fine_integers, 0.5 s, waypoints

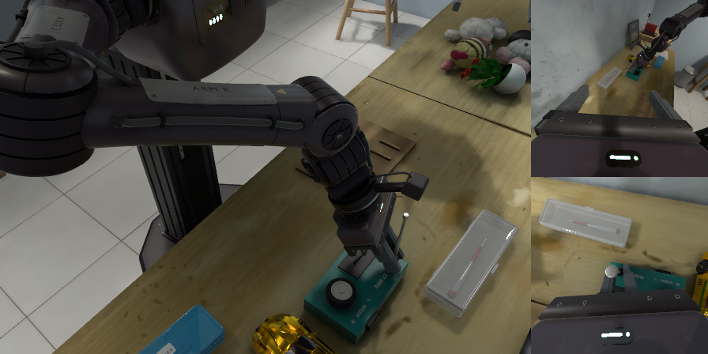R 543 -145 52, 49 12 -86, 24 -97 0, 13. L 502 251 270, 28 -88 -39, -94 -33 7, 110. Base. Camera 633 -543 619, -44 54 -72, 80 59 -5
54322,-14534,5217,-29521,-3642,-7954,1331,50194,25075,26981,17981,-12042,11278,11000,0,0,0

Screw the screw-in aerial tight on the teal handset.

54312,-14519,5027,-30762,6614,-8269,959,50215,25066,26972,17983,-12055,11286,11000,-12,-5,-1
